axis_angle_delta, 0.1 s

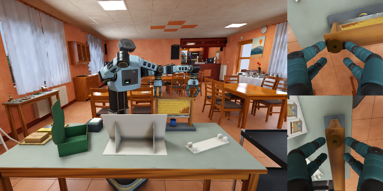R 402 61 305, -1 0 -100, -63 78 1, 35, tips 18 -25 131, 19 26 131, -19 25 131, -19 -25 131. L 603 280 305, 1 -1 -100, -85 -52 0, 35, tips 19 26 131, 19 -25 131, -19 -25 131, -19 25 131. Base. Camera 1137 -830 590, -69 68 -24, 70 71 -2

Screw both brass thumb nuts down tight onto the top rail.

right position: -1.0 0.7 0.1; rotation: 0.00 0.00 1.00 38.3; gripper: 3.5; thumb: 0.0 0.0 0.0; index: 0.0 0.0 0.0; middle: 0.0 0.1 0.0; ring: 0.0 0.0 0.0
left position: -0.8 -0.9 0.0; rotation: 0.00 0.00 1.00 38.3; gripper: 3.4; thumb: 0.0 0.0 0.0; index: 0.0 0.0 0.0; middle: 0.0 -0.1 0.0; ring: 0.0 0.0 0.0
base: 0.0 0.0 0.0
